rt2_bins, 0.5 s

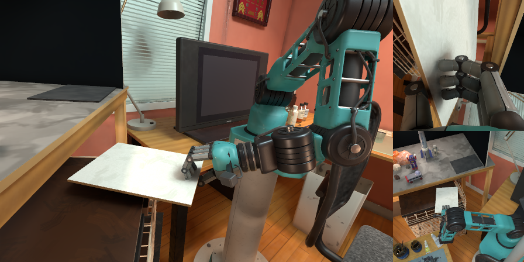R 504 84 185, 62 -71 -34, 23 -25 94, 0, tips 0 -25 123, 19 -14 101, 0 -15 98, -19 -16 95. Camera 735 373 405, -63 -69 -34, -76 65 9

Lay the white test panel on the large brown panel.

0 188 155 117 128 128 181 255 128 128 128 128 128 128 128 128 128 128 128 128
